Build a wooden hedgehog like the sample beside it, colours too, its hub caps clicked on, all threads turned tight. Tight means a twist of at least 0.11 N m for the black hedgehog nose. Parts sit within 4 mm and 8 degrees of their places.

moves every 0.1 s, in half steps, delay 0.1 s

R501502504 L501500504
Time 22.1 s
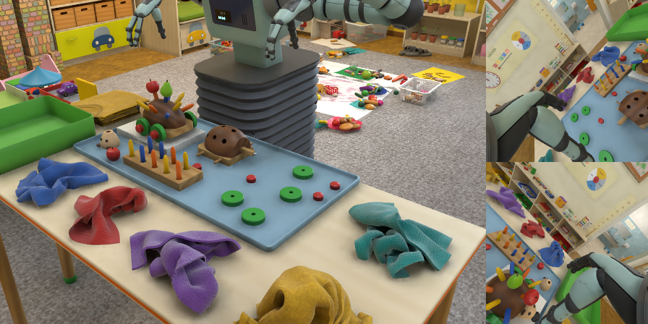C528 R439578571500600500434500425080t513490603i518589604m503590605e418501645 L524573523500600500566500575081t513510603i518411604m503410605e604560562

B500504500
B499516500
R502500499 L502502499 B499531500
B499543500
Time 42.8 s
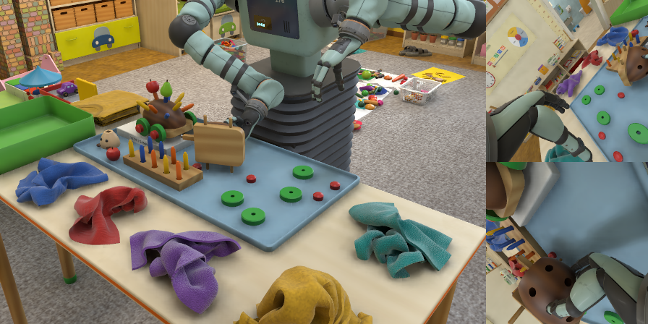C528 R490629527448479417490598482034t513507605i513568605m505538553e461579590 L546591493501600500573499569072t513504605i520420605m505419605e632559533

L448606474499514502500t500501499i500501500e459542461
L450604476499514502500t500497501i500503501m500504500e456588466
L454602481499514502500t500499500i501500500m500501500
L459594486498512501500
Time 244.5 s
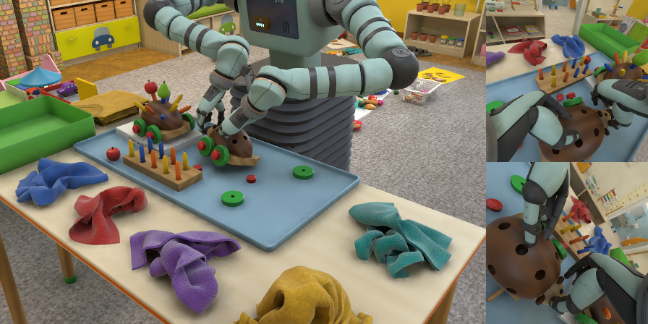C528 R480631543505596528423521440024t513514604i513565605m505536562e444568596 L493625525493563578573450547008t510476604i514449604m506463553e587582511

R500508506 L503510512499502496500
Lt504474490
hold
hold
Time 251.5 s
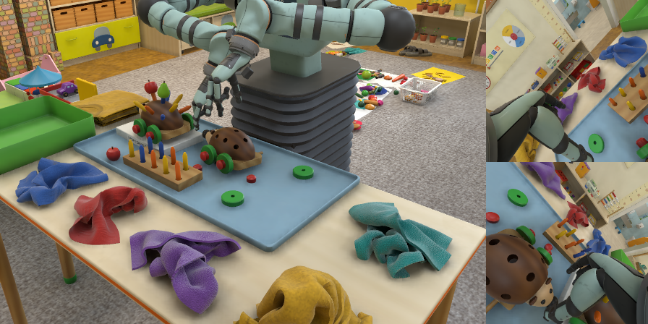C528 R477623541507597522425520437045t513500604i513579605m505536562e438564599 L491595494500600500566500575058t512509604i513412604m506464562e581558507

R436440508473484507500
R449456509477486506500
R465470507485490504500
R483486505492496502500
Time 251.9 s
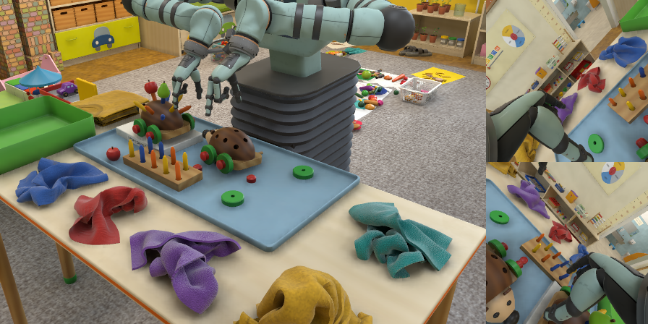C528 R464610542501600503432503426045t513500604i513579605m505536562e426559610 L491595494500600500566500575058t512509604i513412604m506464562e581558507

hold
hold
hold
B500501500
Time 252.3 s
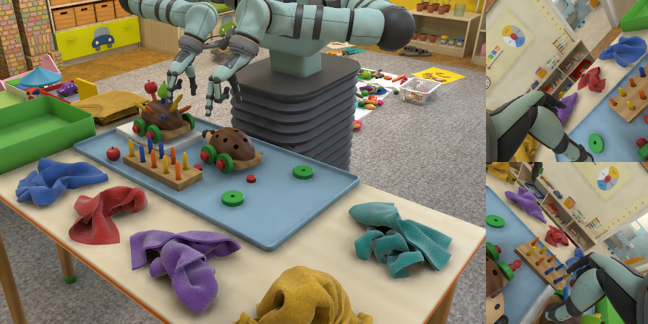C528 R462608542500600500434500425045t513500604i513579605m505536562e424559613 L491595494500600500566500575058t512509604i513412604m506464562e581558507

B500507500
B500518500
B500531500
B501542500
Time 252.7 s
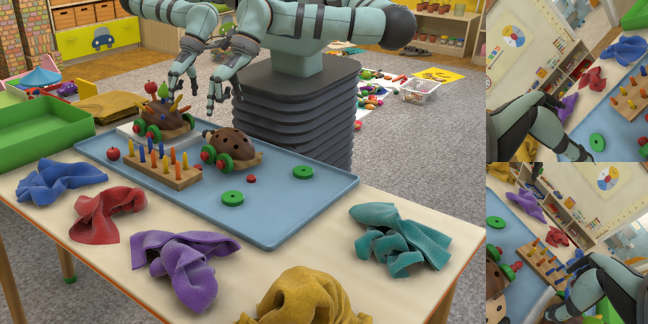C528 R463608541501600499434500425045t513500604i513579605m505536562e427559610 L492595492501600500566500575058t512509604i513412604m506464562e584558504

B501552500
B500558500
B500562500
B501562500
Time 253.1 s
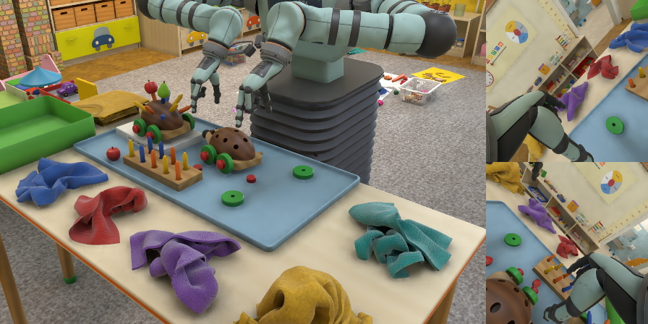C528 R481608525500600500434500425045t513500604i513579605m505536562e443559596 L509596477500600500566499575058t512509604i513412604m506464562e600558490

B501560500
B500555500
B500547500
B500537500
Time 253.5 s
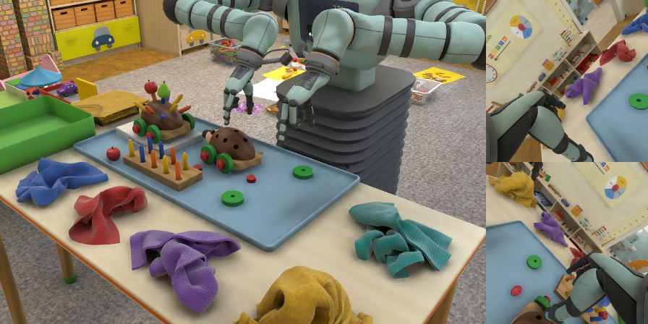C528 R500608507500600500434500425045t513500604i513579605m505536562e462559578 L529596459500600501566500575058t512509604i513412604m506464562e619558472

B500525500
B500512500
hold
hold
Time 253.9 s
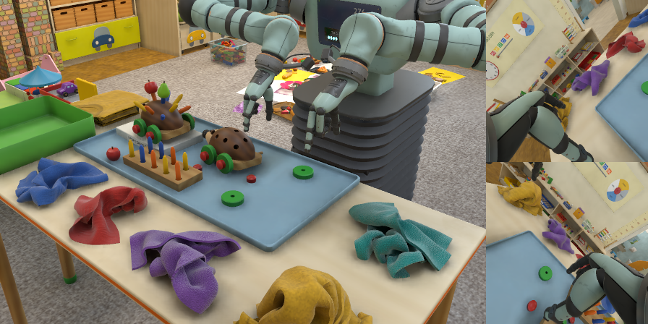C528 R509608500500600500434500425045t513500604i513579605m505536562e471559571 L538595451500600501566500575058t512509604i513412604m506464562e627558464

hold
hold
hold
hold
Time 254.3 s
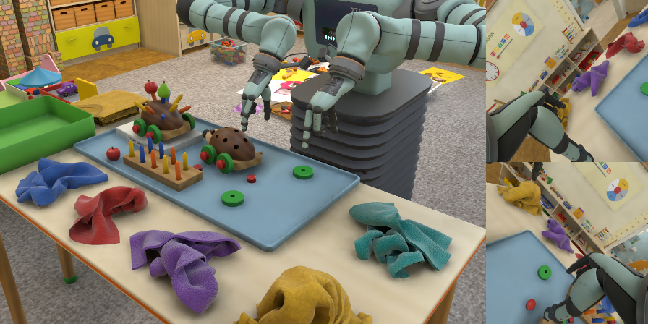C528 R508608500500600500434500425045t513500604i513579605m505536562e471559571 L537595452500600500566500575058t512509604i513412604m506464562e628558465

hold
hold
R490496501
R476490494
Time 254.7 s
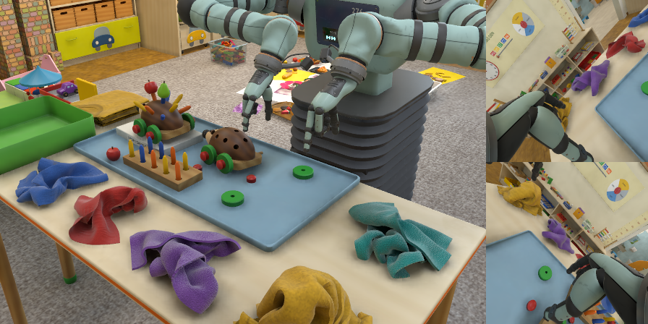C528 R509608500500600500434500425045t513500604i513579605m505536562e471559571 L537595452500600500566500575058t512509604i513412604m506464562e628558465

R452482484 L497502511
R429476475 L490502523501500502500
R407470468 L480506542501502504500
R392468466 L471512563502504506500
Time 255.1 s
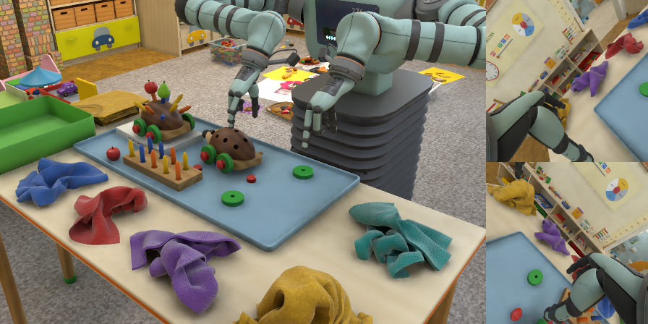C528 R499604496500600500434500425045t513500604i513579605m505536562e469558574 L536595454500600501566500575058t512509604i513412604m506464562e627558464

R396470467 L460518583502504508500
R409474470 L451522598502504508500
R434480478 L449526606501504510500
R459488486 L448528609503504510500
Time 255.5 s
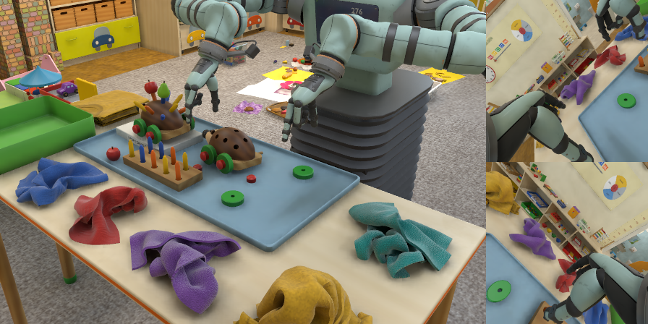C528 R477597489501600501434501425045t513500604i513579605m505536562e466558577 L528599471495600502568502573058t512509604i513412604m506464562e618562464

R482494494 L448528609503504510500
L448528609503504512500
L448530609503504512500
L448530609503506510500
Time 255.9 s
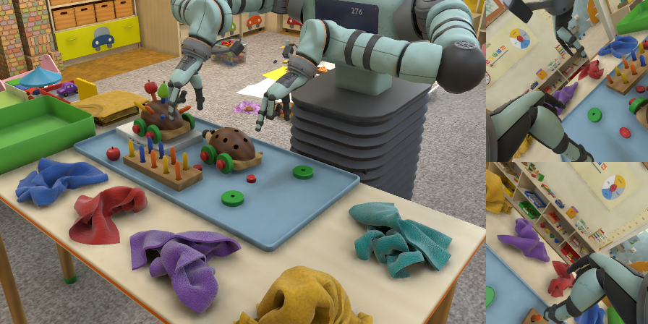C528 R471595486500600500434500425045t513500604i513579605m505536562e467558577 L516605494487599503570507571058t512509604i513412604m506464562e600568467

L449530606503506510500
R501502502 L451530604503504510500
L456532592503504510500
L462536576503504510500
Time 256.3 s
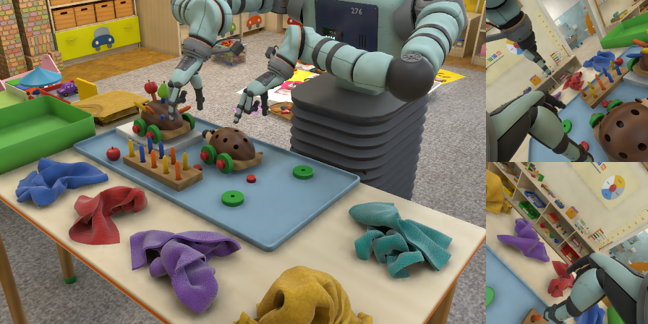C528 R471595487500600500434500425045t513500604i513579605m505536562e467558577 L504611518480598506572511569058t512509604i513412604m506464562e581576477

L472540553
L484536533501502504500
L493530514
L499522502
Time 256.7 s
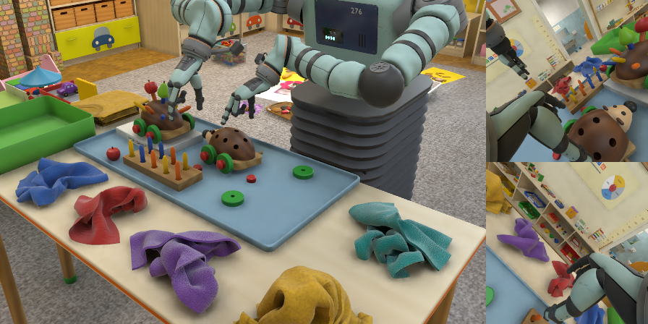C528 R471595487500600500434500425045t513500604i513579605m505536562e467558577 L497619530476597507572513568058t512509604i513412604m506464562e572583485

L502512499
hold
hold
hold
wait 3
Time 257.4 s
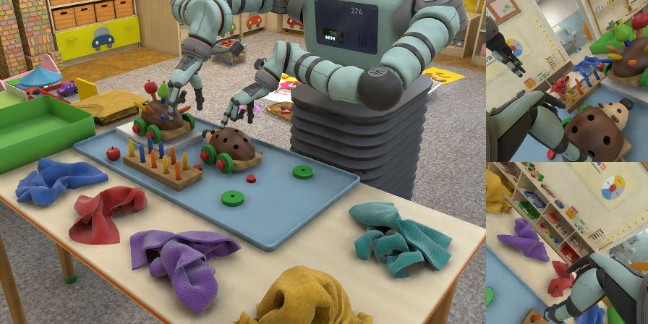C528 R471595487500600500434500425045t513500604i513579605m505536562e467558577 L497622531476597507572513568058t512509604i513412604m506464562e572585486

R504500501 L504500499
hold
R504500499 L504502499
L502502499
R502502501
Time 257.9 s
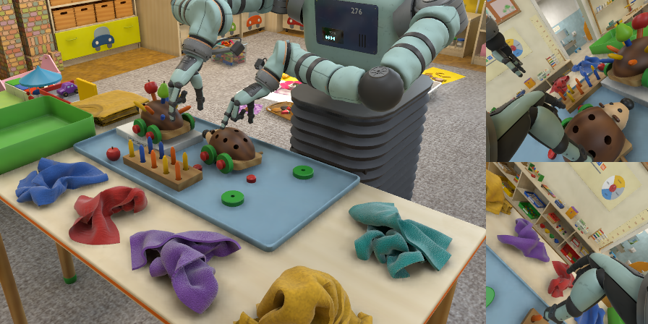C528 R471595486500600500434500425045t513500604i513579605m505536562e467558576 L497622530476597507572513568058t512509604i513412604m506464562e573584485

L502502501
L502510501
L502520499
L499528498
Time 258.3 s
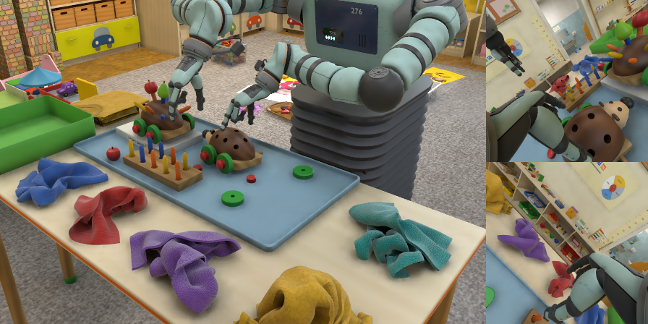C528 R471596486500600500434500425045t513500604i513579605m505536562e467558576 L497623530476597507573513568058t512509604i513412604m506464562e573585485

L499532496501500502500e504506499
L499528498
L502518499
L502510499
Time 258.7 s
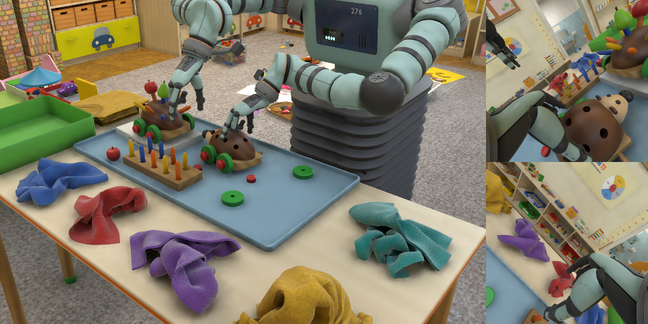C528 R471596486500600500434500425045t513500604i513579605m505536562e467558576 L497629529475597508572513568058t512509604i513412604m506464562e574587486

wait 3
L502502501
hold
R502500501 L501502504
hold
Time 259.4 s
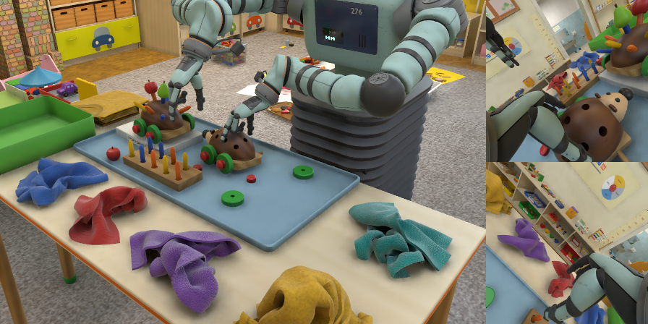C528 R471596486500600500434500425045t513500604i513579605m505536562e467558576 L497630529475597508572513568058t512509604i513412604m506464562e574588486

L502502501
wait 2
Lt500494501i500503501
Lt500492501i500505501
hold
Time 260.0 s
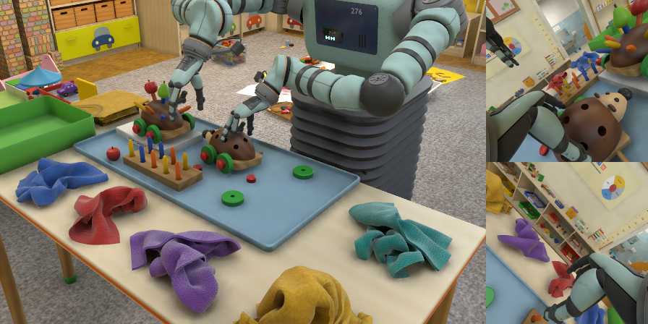C528 R471595486500600500434500425045t513500604i513579605m505536562e467558576 L497630530475597508572513568055t512506604i513414605m506464562e574588486

Lt500495500i500505500
Lt501496500i500505500
Lt500496500i500505500
Lt500495500i500505500
Lt500496500i500505500
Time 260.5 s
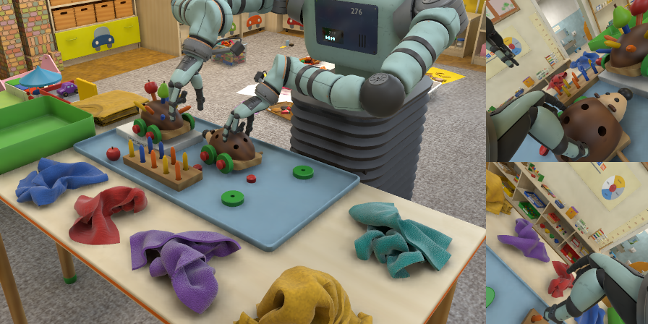C528 R471595486500600500434500425045t513500604i513579605m505536562e467558576 L497630530475597508572513568042t513498605i513422605m506464562e574588486

Lt500496500i500499500
Lt500496500i500505500
Lt501485500i501516500m500500498
Lt502476498i502527498m500500497
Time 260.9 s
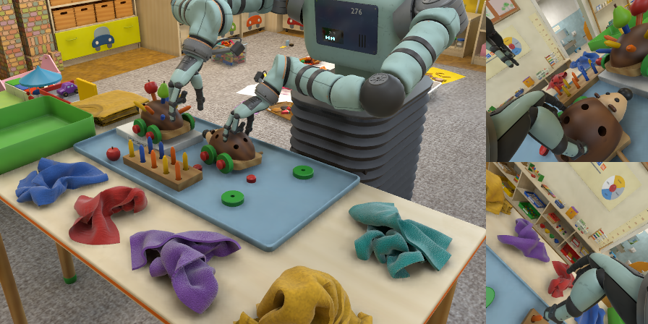C528 R471595486500600500434500425045t513500604i513579605m505536562e467558576 L497630530475597508572513568039t512495605i513424605m506464562e574588486

L502502499502500499500t502472496i502528497
Lt502471495i502528496m500500497
L502502501504500499500t502470495m500500497
L501504502505500497500
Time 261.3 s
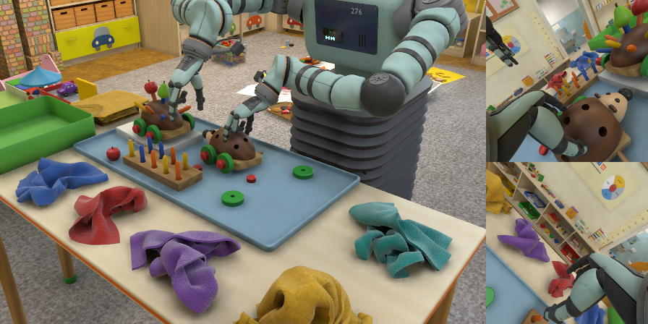C528 R471595486500600500434500425045t513500604i513579605m505536562e467558576 L497630530476597509573512568037t513495605i513427605m506463558e574588486

L500504500505500497500t502472496i502526496m500500497
L500504500507500496500
L502504499509500496500
L502504499509500496500m500500498
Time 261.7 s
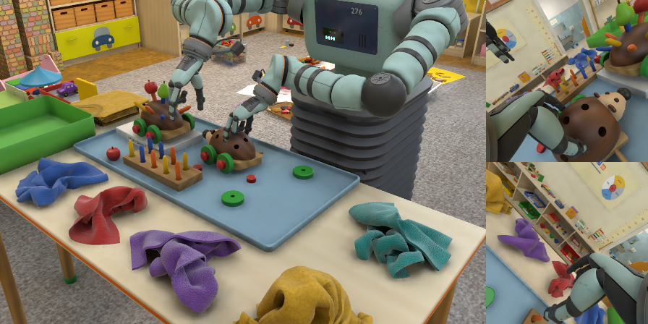C528 R471595486500600500434500425045t513500604i513579605m505536562e467558576 L497631530479597514573505568035t513494605i513429605m506463555e575588485

L500506500509500496500
L500506500509500496500
L500506500507500496500i502521498m500499499
Lt502471495
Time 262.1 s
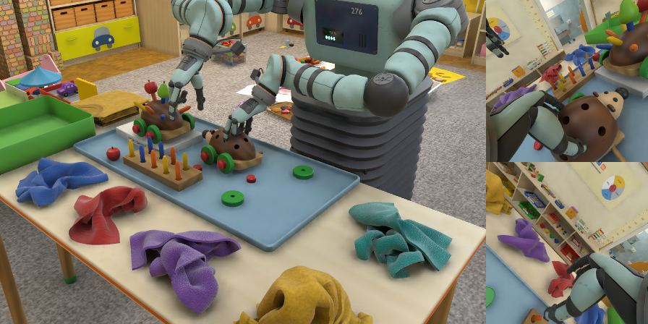C528 R471595486500600500434500425045t513500604i513579605m505536562e467558576 L497631530483596521573498568034t513494605i513431605m506463554e575588485

hold
hold
Lt502473496
hold
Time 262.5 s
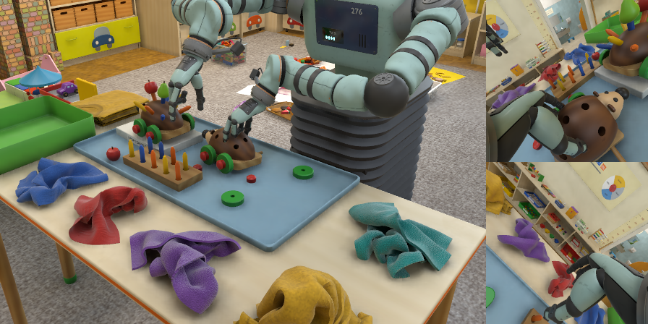C528 R471595486500600500434500425045t513500604i513579605m505536562e467558576 L496632530483596522573497568034t512493605i514431605m506462553e576588485

hold
L502502501t503470495i501523497
L502500501t503469494i501524496
L502496501
L502492501
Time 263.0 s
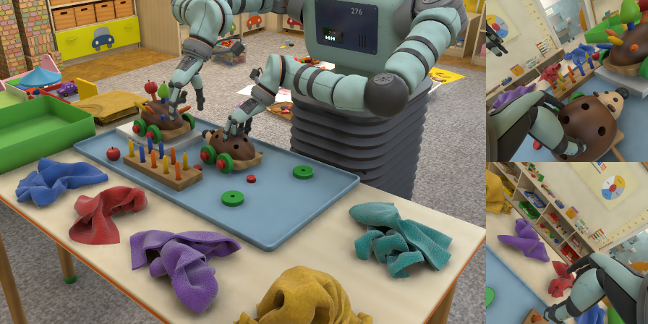C528 R471595486500600500434500425045t513500604i513579605m505536562e467558576 L497631530483596522573497568034t513493605i514431605m506462553e576588485

L502490501t503470494
L502488501
L502490501
L502492499
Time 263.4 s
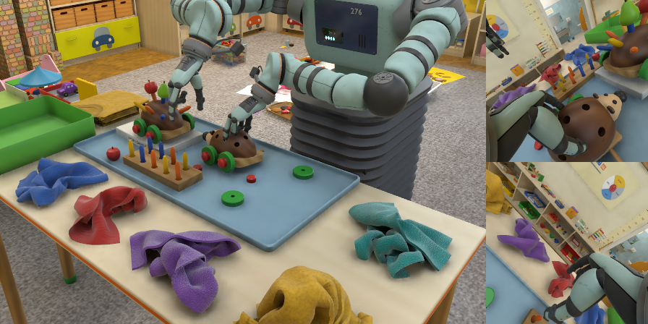C528 R471595486500600500434500425045t513500604i513579605m505536562e467558576 L497630530484596522573497568034t513493605i513431605m506462553e575587484

hold
hold
hold
hold
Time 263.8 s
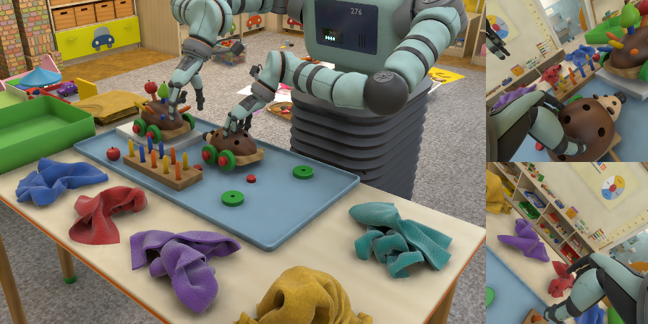C528 R471595486500600500434500425045t513500604i513579605m505536562e467558576 L497629530484596522573497568034t512493605i513431605m506462553e575586484

L502498501
Lt504468494i502525496
L502494501t504467493i502526495
L502486499
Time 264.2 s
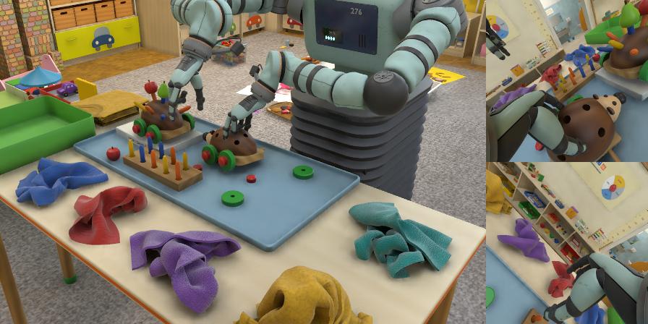C528 R471595486500600500434500425045t513500604i513579605m505536562e467558576 L497629530484596522573497568034t512493605i513431605m506462553e575586484

L505478495501498502500
L508470490501494502500
L514468476501486502500e508474483
L523468461501480502500e519474477
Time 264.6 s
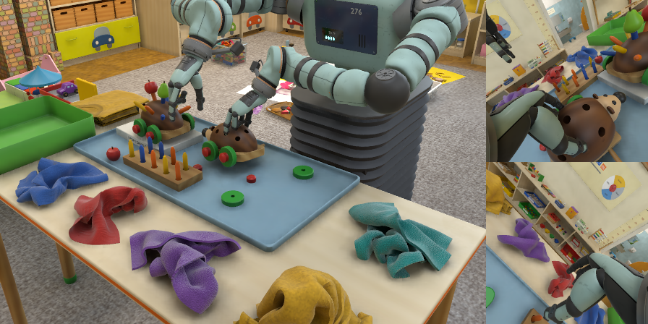C528 R471595486500600500434500425045t513500604i513579605m505536562e467558576 L497625528482596522571497570034t513494605i513432605m506462553e576584483

L530474442503470503500e530480473
L535478429503464505500e538484471
L539482421503460503500e542484470
L539484421503458503500e540484473
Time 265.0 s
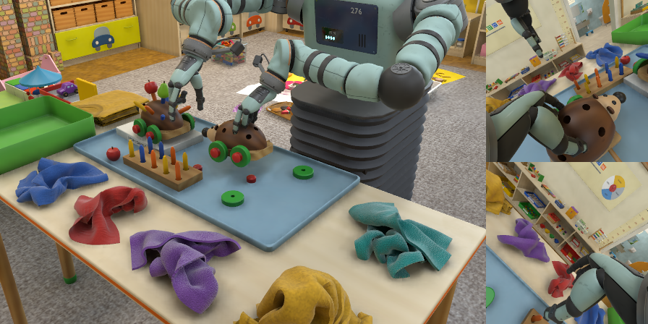C528 R471595486500600500434500425045t513500604i513579605m505536562e467558576 L502619516476595520555497583034t513494605i513432605m506462553e582580477

L534486425511460501500e541484475
L531490428520462499500e543484476
L525494429531464498500e546488480
L520496435541468498500e547492482
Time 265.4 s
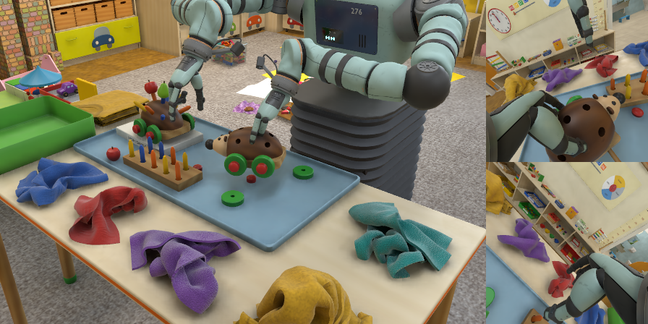C528 R471595486500600500434500425045t513500604i513579605m505536562e467558576 L509617499470593520528488595034t513494605i513432605m506462553e591578472

L519498439549470499500e548498485
L517500440554472500500e546504488
L517502440556474502500e544508493
L518504442557472506500e540512496
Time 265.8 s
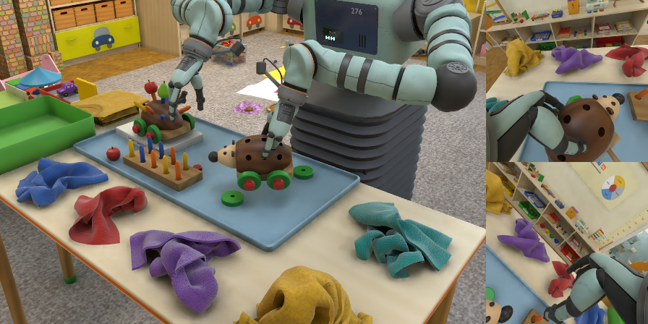C528 R471595486500600500434500425045t513500604i513579605m505536562e467558577 L513617486464582545506454589034t513493605i513431605m506462553e602578468

L516504444556472508500
L516506444556474510500
L514510445555474513500
L511514446555472514500
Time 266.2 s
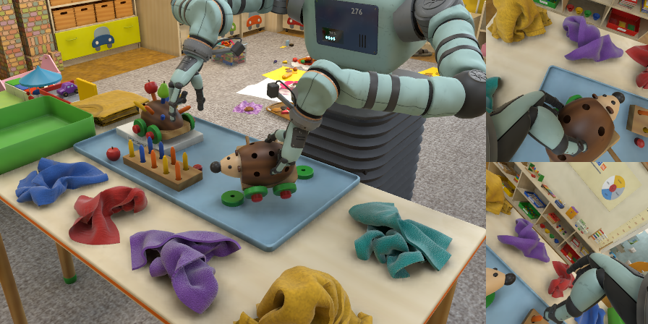C528 R471595486500600500434500425045t513500604i513579605m505536562e467558577 L516617474449555567493420560034t513493605i513431605m506462553e611581468

L505518449555472519500
L502522452553472521500
L500526454549474522500
L500528459545476523500
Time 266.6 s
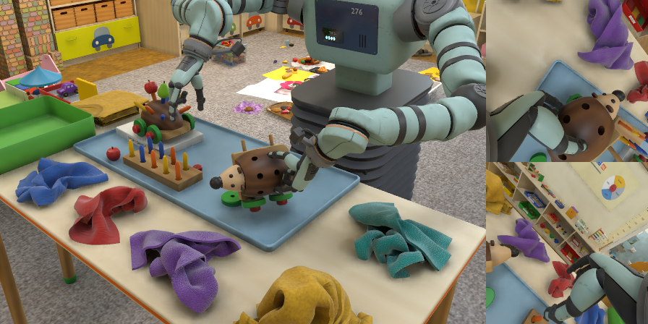C528 R471595486500600500434500425045t513500604i513579605m505536562e467558577 L516620462430517569496402520033t513493605i513431604m506462553e613589470

L498526468536480520500
L496524478527484516500
L497518490515490511500
L499512498507496504500
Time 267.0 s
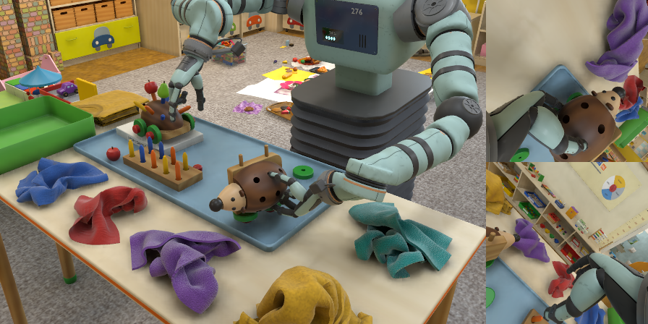C528 R471595486500600500434500425045t513500604i513579605m505536562e467558577 L515625453420488559509401492033t514492605i513431604m506462553e610597475

L501504502
Lt501468493i502527496
hold
hold
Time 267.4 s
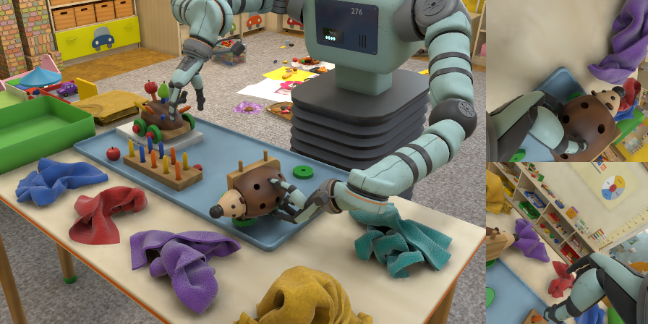C528 R471595486500600500434500425045t513500604i513579605m505536562e467558577 L515627452419485557511401489033t514492605i513430604m506462553e608598475

hold
L501498504501500502500
Lt501469493
L501500504500500506500t501470494
L501500504501500510500
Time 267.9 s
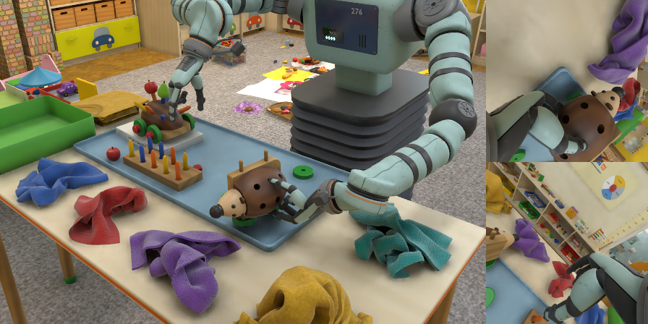C528 R471595486500600500434500425045t513500604i513579605m505536562e467558577 L515627452419484557512401489033t514492605i512430605m506462553e608598475

L501502504500500508500
L501504504t501471494i503526496
hold
hold
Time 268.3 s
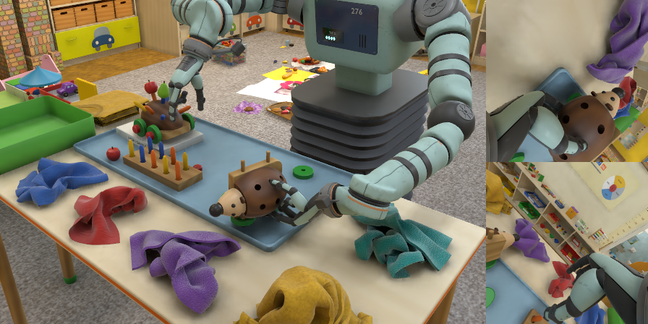C528 R471595486500600500434500425045t513500604i513579605m505536562e467558577 L515628452420481557516402489033t514492605i513430605m506462553e608599476

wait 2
Rt500499500i501501500m500500502 Lt499471494
Rt500496500i503505500m499502516
Rt500492499i505506500m499519534
Rt500491499i505507500m500540539
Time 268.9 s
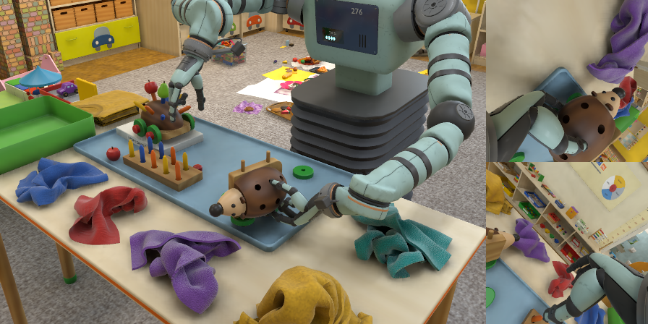C528 R471595486500600500434500425049t513498604i515582605m505536572e467558576 L515628452420481557516402489033t514492605i513430605m506462553e608599476

Rt500493499i504505500m501550526
Ri503504499m501531509
Rm501519500
hold
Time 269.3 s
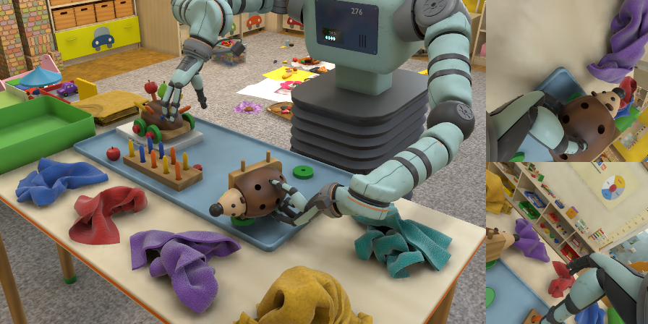C528 R471595486500600500434500425080t513489603i520587605m505583606e467558576 L515628452420481557516402489033t514492605i513430605m506462553e608599476

Rt500502501i500498501m500498500
R507506502498496501500t500504501i500496500m500496500
R515516500498490501500t500504501i500496500m500495500
R528536497500482500500t500505501i500497500m500496500
